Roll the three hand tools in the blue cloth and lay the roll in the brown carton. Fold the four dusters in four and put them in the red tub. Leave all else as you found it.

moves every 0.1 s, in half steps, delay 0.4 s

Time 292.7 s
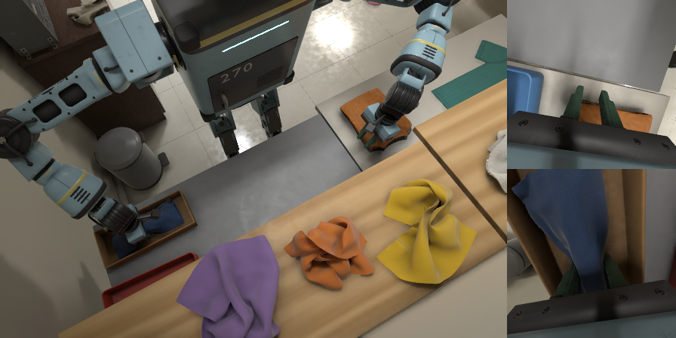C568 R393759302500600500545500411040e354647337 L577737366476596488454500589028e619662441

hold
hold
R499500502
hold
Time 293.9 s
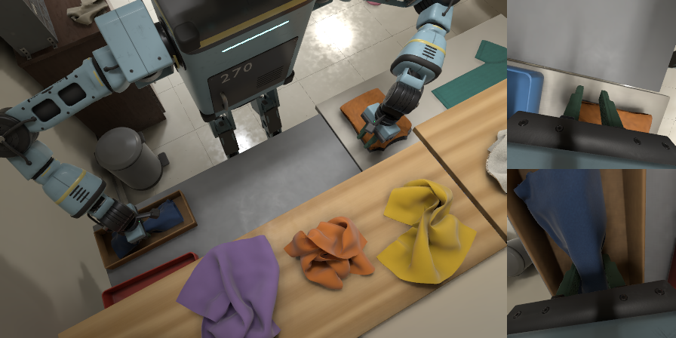C568 R393759303500600500545500411037e354646337 L577737366476596488454500589028e619662441

R499498502500500500497
R500500500
R500502500500500500497
hold
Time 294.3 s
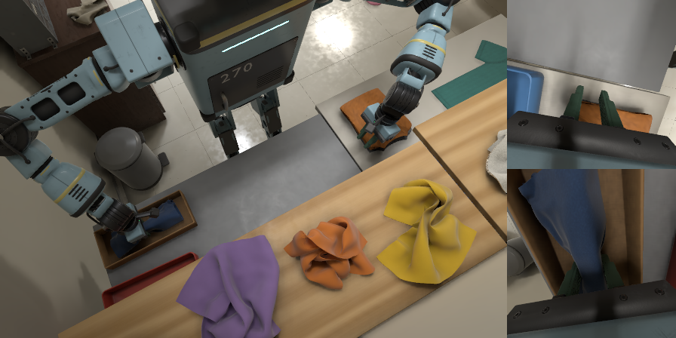C568 R393758303500600500546500411035e354646338 L577736366476596488454500589028e619662441

R499502502500500500497
hold
R500502500502500501497
hold
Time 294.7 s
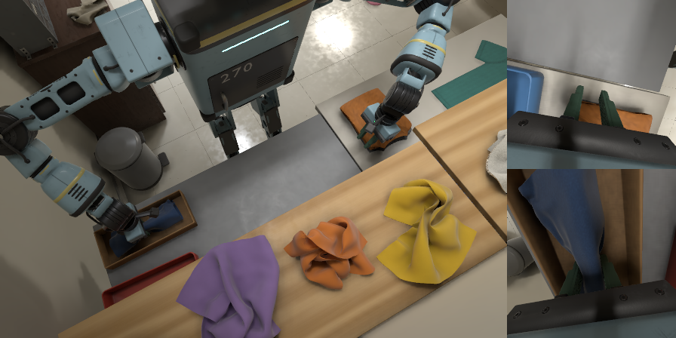C568 R393757303500600500546499411030e354645338 L577737366476596488454500589028e619662441

R500500500500500500497
R500498500
R499496502500500500497
R500494500
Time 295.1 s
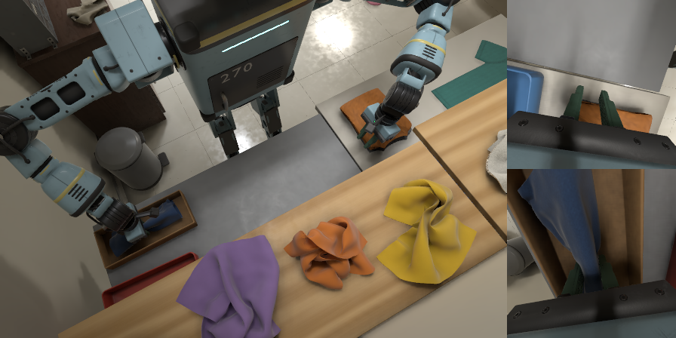C568 R393757303500600500546500411025e354645338 L577737366476596488454500589028e619662441

R501494498500500500497
R500496500
R500496500
R500494500
